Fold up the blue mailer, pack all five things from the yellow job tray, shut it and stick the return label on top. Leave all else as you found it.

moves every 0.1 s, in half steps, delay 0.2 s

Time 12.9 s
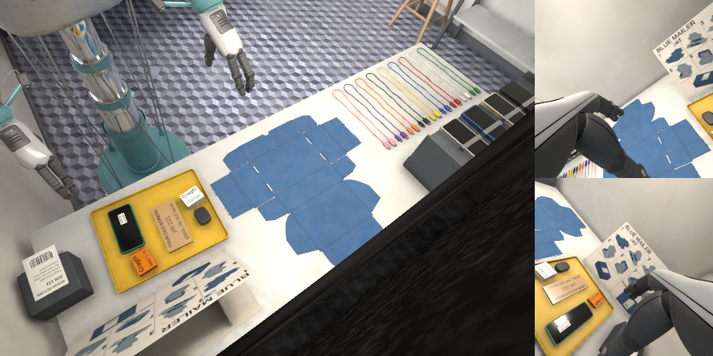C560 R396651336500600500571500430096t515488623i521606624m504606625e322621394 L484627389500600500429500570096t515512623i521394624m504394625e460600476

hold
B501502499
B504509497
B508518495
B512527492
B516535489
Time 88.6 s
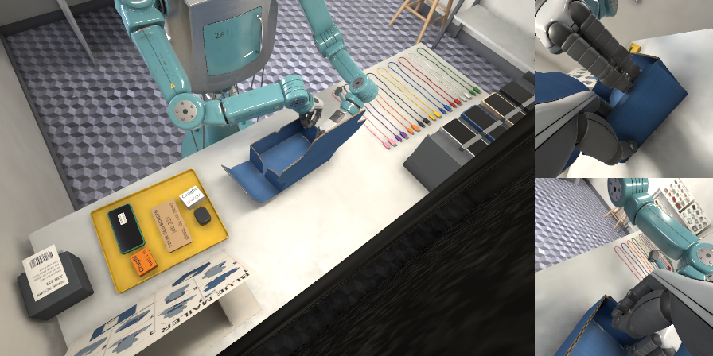C560 R544702418503600491577503564000t515540624i521549625m504545622e457664393 L558715405493595471576524560005t515465624i521445624m505445624e565683498

R494524496
R494512496
R496496495
R499480498
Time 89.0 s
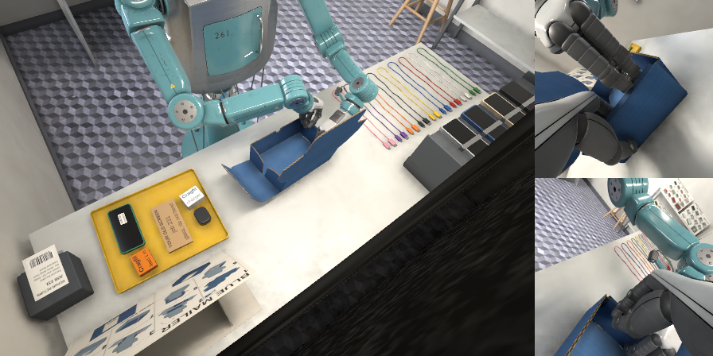C560 R544702418503600491577504564000t515540624i521549625m504545622e457664392 L558715405492595471576524560005t515465624i521445624m505445624e565683498

R501468502
R501474502
Lm500507497
hold
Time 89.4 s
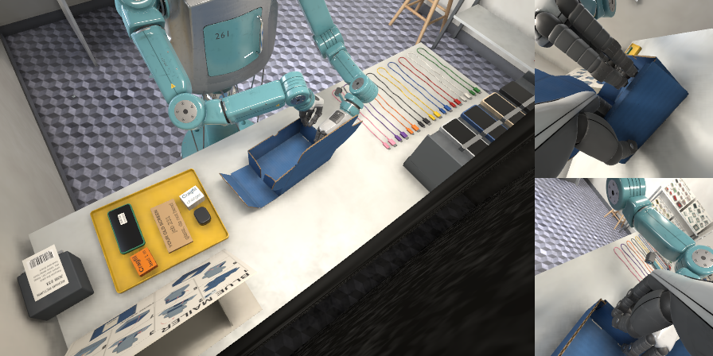C560 R544697418501600491577505563000t515541624i522550625m504549624e458662391 L558715404492595471576524560005t515464623i521444624m505444624e565683498

hold
R503506501 Lt501489496i500507498m500508496
R505510502 Lt501488496
R503514503 Lt501487496i500509497m500509496
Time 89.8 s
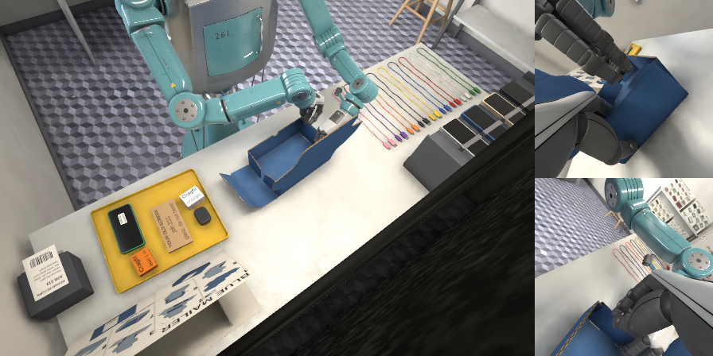C560 R544697418500600491577505563000t515541624i522550625m504549624e459661391 L558715404492595471576524560005t515464623i521444624m504444624e565683498

R500516500
R500518500
R499524498 L502510499
R501526497t501503499 L502512499
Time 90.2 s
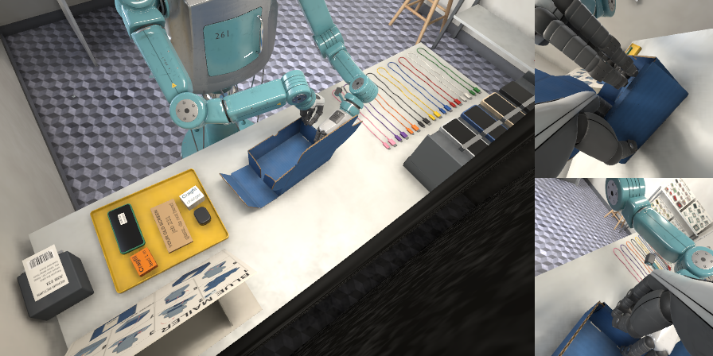C560 R544699419501600491577505563000t514540624i521548625m504549624e459662392 L558715404492595471576524560004t515464623i521445624m504444624e565683498

R498532496i500502501 L503514501
R499528498 L500516500
R499524498 L499520498t501485495i499506498
R498524496i500499499 L499522498
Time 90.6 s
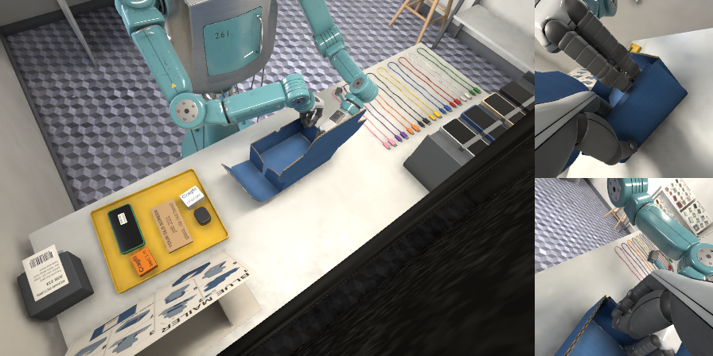C560 R545702419502600491577504564000t515539624i521550625m504546623e458664393 L558715405492595471576524560004t515465624i521446624m504445624e565683498

L499524498
R497524497 L499526498t502484494i499508497m501505499
L497528499
R496524495 L497528499
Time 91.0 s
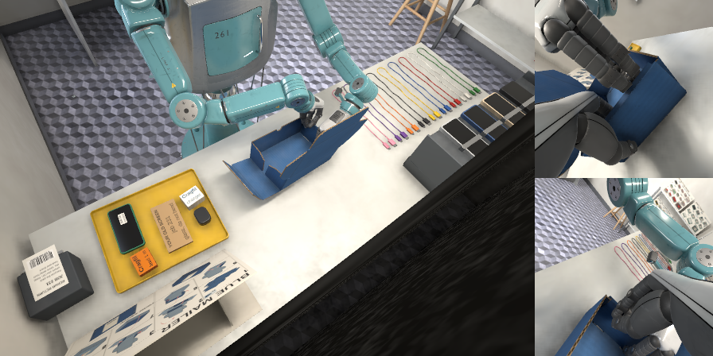C560 R545702419503600491577504564000t515539624i521549625m504546622e458664393 L559715405493595470576525560004t515464623i521445624m504445624e565683498

L497526499
L497526499
hold
hold
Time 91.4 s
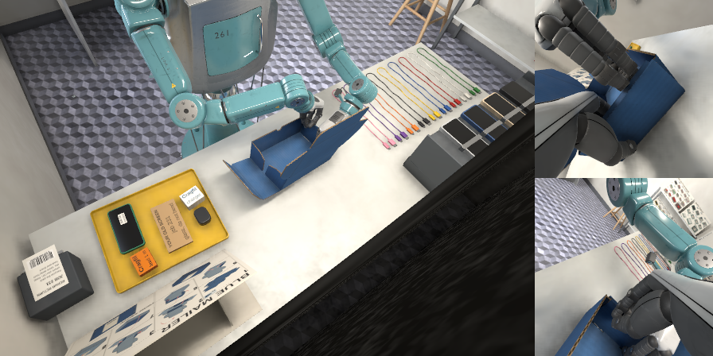C560 R545702419503600491577504564000t515539624i521549625m504546622e458664393 L559716405493595470576525560004t515463623i520445624m505445625e565683498

hold
R495512493 L497520499
R492502492 L497516499
R493492494 L497514499
R497484497 L497512499
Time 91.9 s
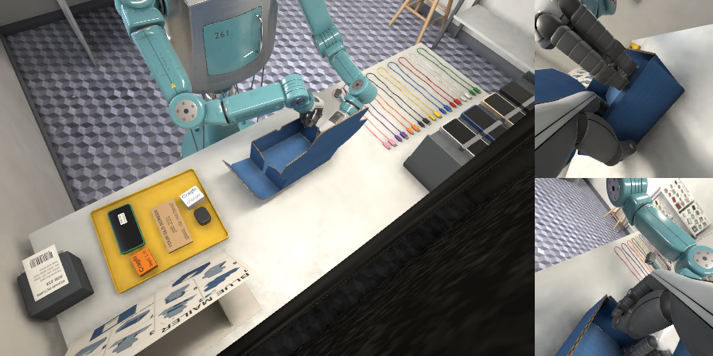C560 R544702419502600491577504563000t515539624i522550625m504546623e458664393 L558716405492595471576525560004t514463623i520445624m505444625e565683498

R502480499t500503499 L500510500
R504480500 L500508500
R506486504 L500506500
R509492505
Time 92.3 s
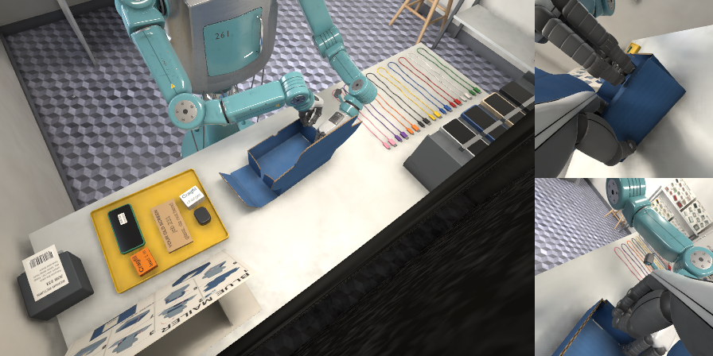C560 R544698418501600491577505563000t514540624i522550625m504549624e458662392 L558716404492595471576524560004t514463623i520444625m505444626e565683498

R506498504
Ri499498499
hold
hold
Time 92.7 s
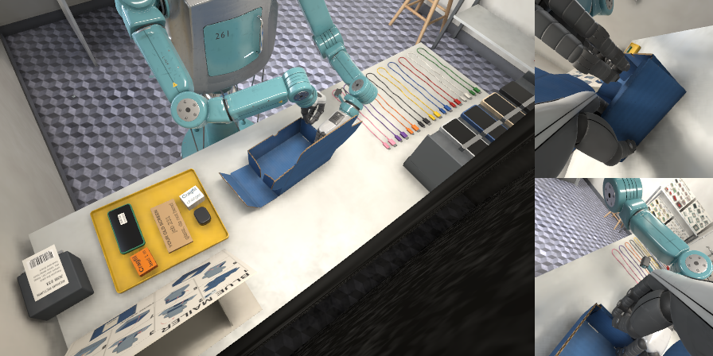C560 R545697419500600491577506563000t514540624i521550625m504549624e460661392 L558716404492595471576524560004t514463623i520444625m505444626e565683498

Rt501503499
hold
R500502500
hold
R500502500
Li500510496m500508496
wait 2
R502506499500502500500
R502512499
R500514500
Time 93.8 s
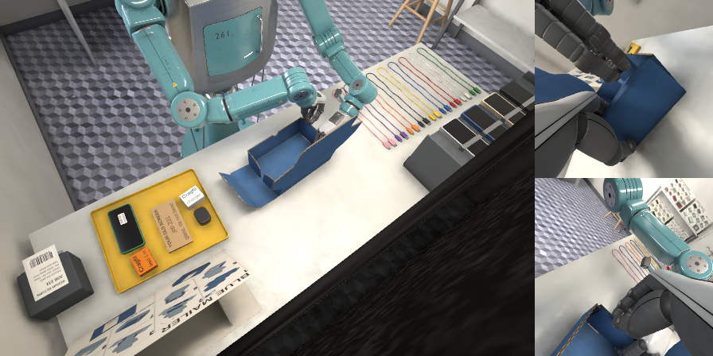C560 R545697419500600491577505563000t514541624i521551625m504549624e460662392 L558716404492595471576524560004t514463623i520444625m504444626e565683498

R500514500
R499514498 L501510502
R496518495i500498500 L501512502
R495524493 L501514502
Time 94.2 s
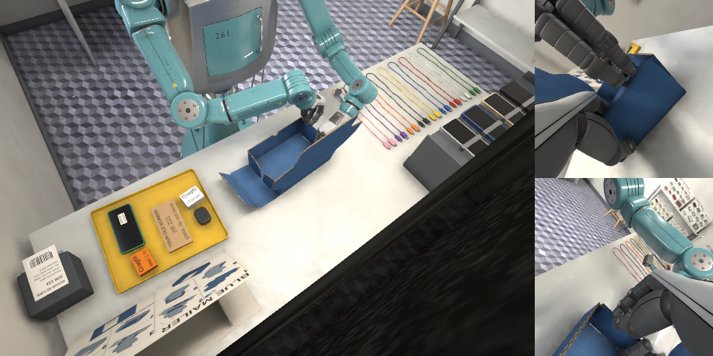C560 R545699419501600491578505563000t514540624i521550624m504549624e459663393 L558716404492595471576524560004t514463623i520444625m504444626e565683498

R492532492 L500518500
R489536489 L500520500
R486540488t501504499 L500522500t503487496
R486542488i501501500 L500524500
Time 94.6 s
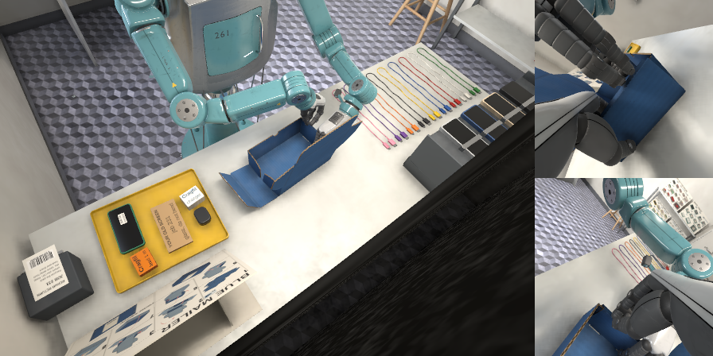C560 R545699419503600492578503563000t514539624i521548624m504549624e458663393 L558716404492595471576525560004t514462622i520444625m504443626e565683498

R486544486t501503499 L500526500
L500528500t503486495i500509496m500507496
R486546486 L500528500
L500530500
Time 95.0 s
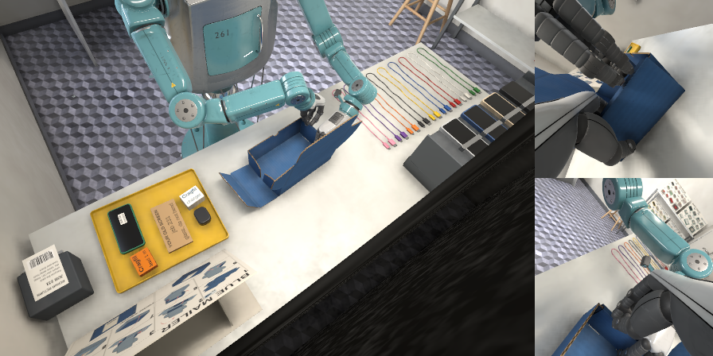C560 R545699419503600492578502563000t514539624i521548624m504549624e458663393 L558717404492595470576525560003t514462622i520444624m504443625e565683498

Ri500501501
hold
hold
hold
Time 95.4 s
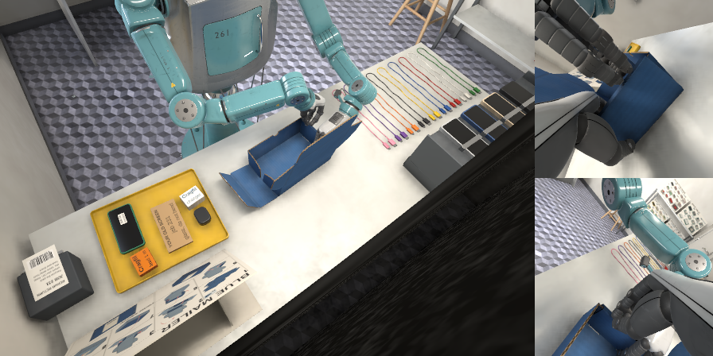C560 R545699419503600492578502563000t514539624i521548624m504549624e458663393 L558717405493595470576525560003t514461622i521443624m504442625e565683498

L500524500t503491498i500508498m501507498
L500520500t502494499i500506498m501506498
Rt500503499i501502500 L499518498t502496500i500505499m501505499
L499514498t502497500i499504499
L500512500t502497500i500503499m500504499
L500512500t502498500i500502499
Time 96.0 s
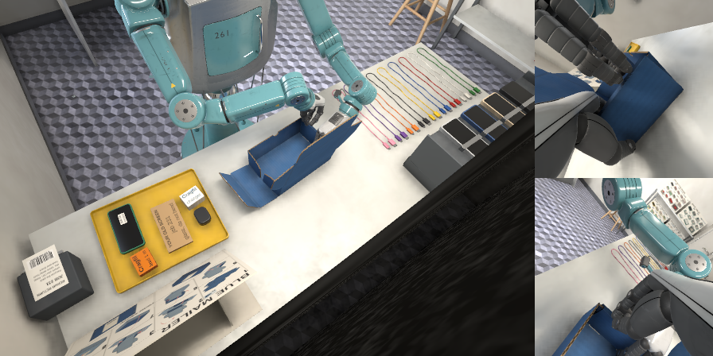C560 R545699419503600493578502563000t514539624i521548624m504549624e458663393 L558717404492595471576524560005t514462623i521443625m504442626e565683498

hold
Ri500501501 Lm500503498
Lt502499500m500503499
hold
Li500502500
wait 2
R483550485
R483554485
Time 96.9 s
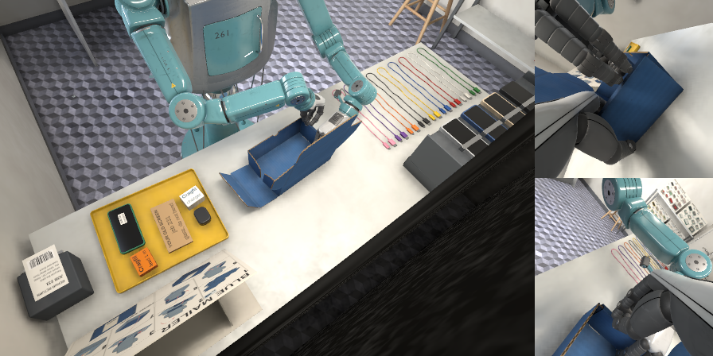C560 R545699419503600493578502563000t513539624i521548624m504549625e458663393 L558717405492595471576524560006t514463623i521442625m504442626e565683498

R480558484
R480562482
R503502497500500500500 L501502497500500500500
Rt501501499i501504501m500501500
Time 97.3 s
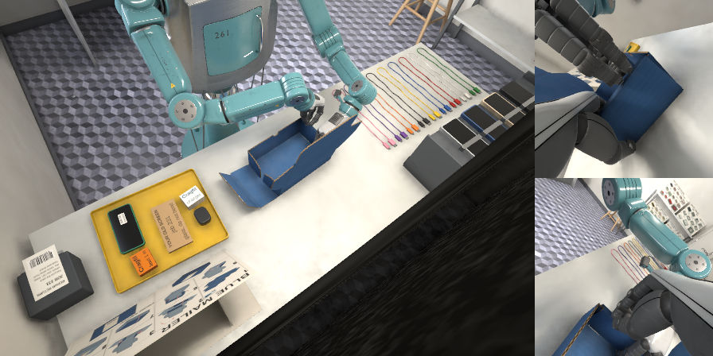C560 R545699419504600493578501563000t513539624i521548624m504549625e457664393 L558717405493595471576524560006t514463623i521442625m504442626e565683498

R504504498t501499500i501505501m500504501 L501504497
Rt500497501i501506501m500505501
Rt500498501i500504501
Ri499502500m500504501
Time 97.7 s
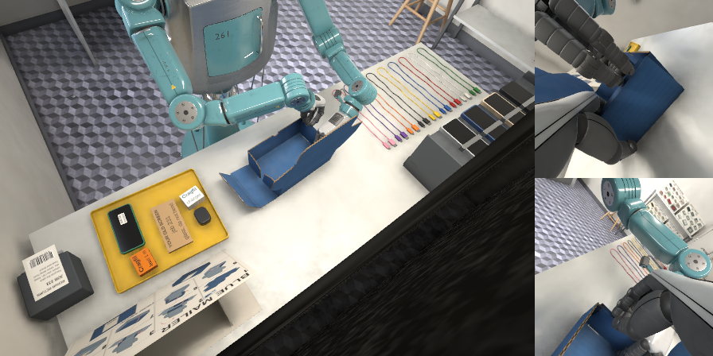C560 R545699419504600493578501563000t514538623i522554626m504552625e458664393 L558717404493595471576524560006t515464624i521442625m504442626e565684498

R500500500t501501500i499500500
R495494504494500502500
R491490510490502502500m500499500
R488492514489502500500
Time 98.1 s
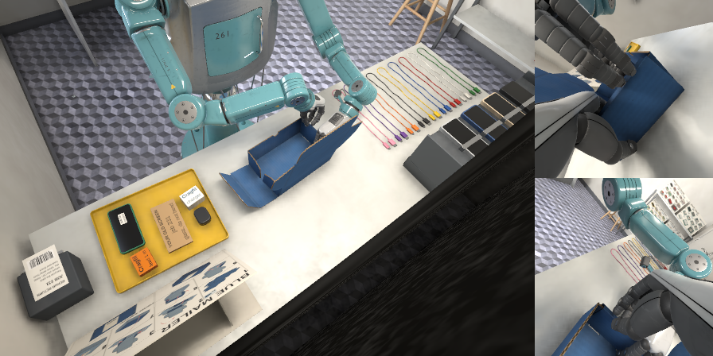C560 R545699419503600492578503563003t514538624i521556626m504556626e458663392 L558717404493595471576524560006t515464624i521442625m504442626e565683498

R490500513492500497500i500499499
R494508507t501501500
R499516503
R499518498
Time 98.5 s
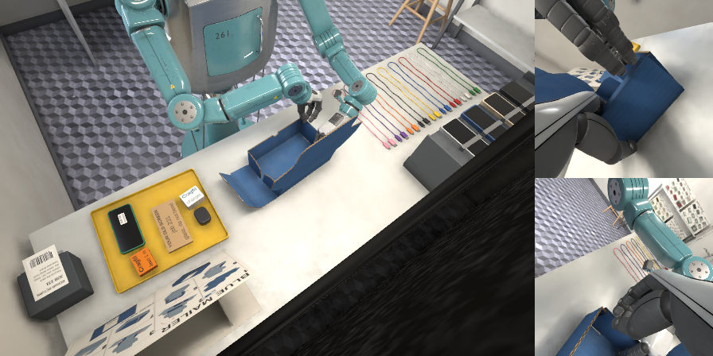C560 R543698421505599486578505562001t515538624i521554625m504554626e457664392 L558717404493595471576524560006t515464624i521442625m504442626e565683498

R497516497
R496514495
hold
Ri500501501
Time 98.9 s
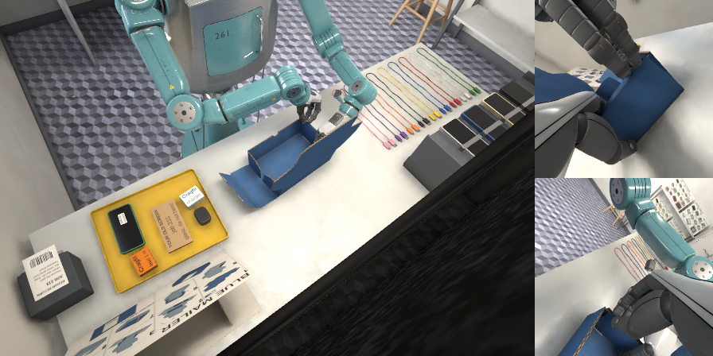C560 R543700421506599486578504562000t515539624i521554625m504553625e456665392 L558717404493595471576524560006t515464624i521442625m504442626e565683498

Lt500497499i500500499m500502499
Rm500502500
Rm500502501
Ri500502501
Rm500499500
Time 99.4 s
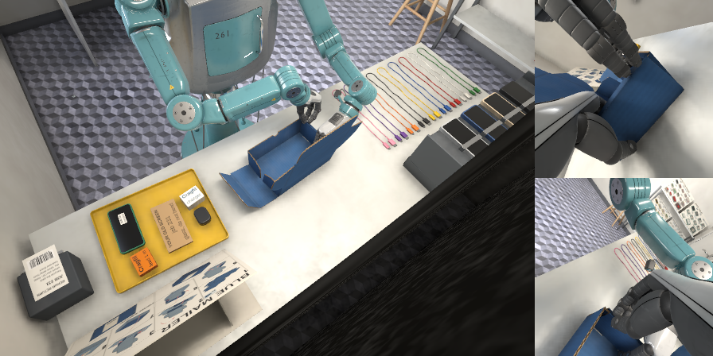C560 R543699421506599486578504562000t515539624i521553625m504555625e456665392 L558717404493595471576524560006t514463623i521442625m504442626e565683498

L502502499499498498500
R496516495 L501498497496496495500
Ri500503501 L503494497490494491500
L504490494486494488500m500503499
L506490493485494485500
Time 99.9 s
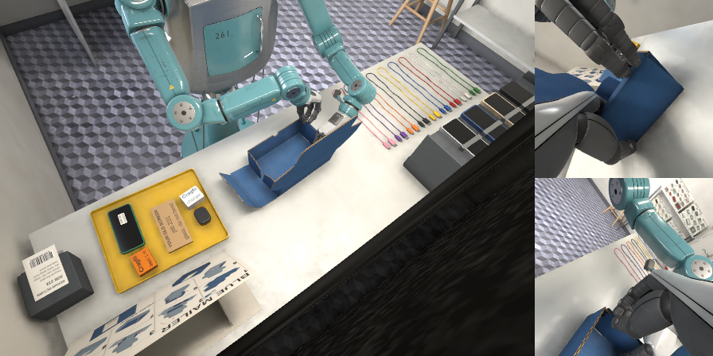C560 R543699421506599487578504562000t515539624i521553625m504554625e456665392 L558717404496595469576524561007t515463623i521441625m504442626e564684500

Ri500504501 L504492494484496483500
L504498494485496485500
L503504497488496488500
L503510497492496492500
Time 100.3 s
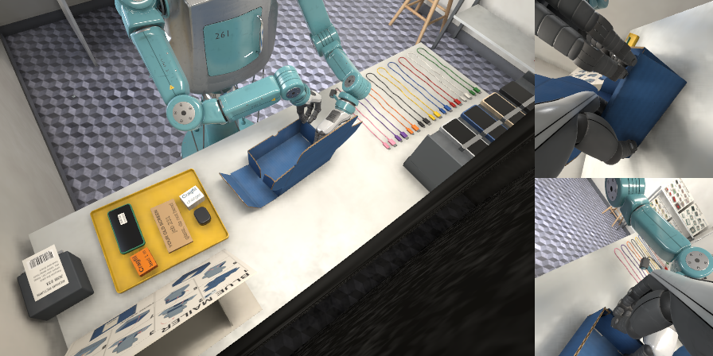C560 R543700422506599487578504562000t515539624i521553625m504555625e456665392 L559715403507591459576522561007t515464623i521442625m504441626e563686504

Ri501504502 L503516497496498495500
L501520497
Ri501505502 L500520500
L500516500
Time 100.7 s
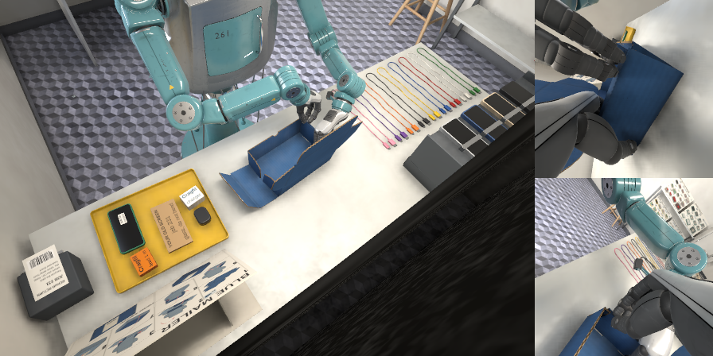C560 R543699421506599487578504562000t515539624i521553625m504555625e456665392 L560716402513588454576521562007t515463623i521442625m504442626e561687506

hold
hold
R496504495i501506501
R495492493
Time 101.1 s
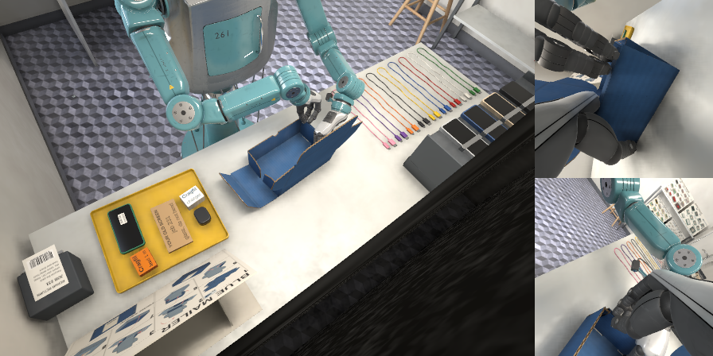C560 R543699421506599486578504562000t515539624i521553626m504554625e456665392 L560717402513588454576521562006t514463623i521442624m504442626e561687506

R496492495
R498496494i500499500
R498504496i499496499
R499510498
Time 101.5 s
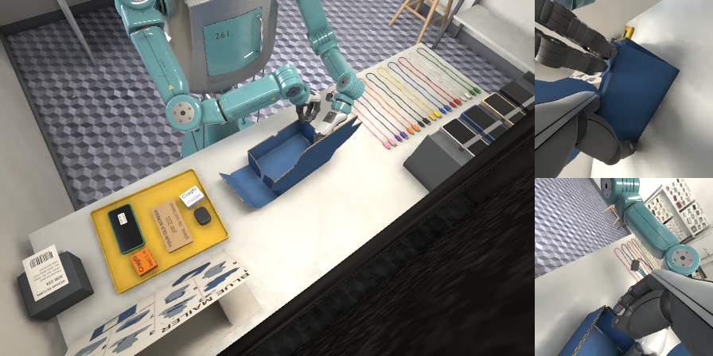C560 R542698420505599486578505562003t515539624i522559626m504554625e456664392 L560717402513588454576521562006t514463623i521442624m504442626e561687506

R499514498 L500516500
R496520495i500498499 L500520500
R494526492 L500524500
R491532489i500499500 L500528500
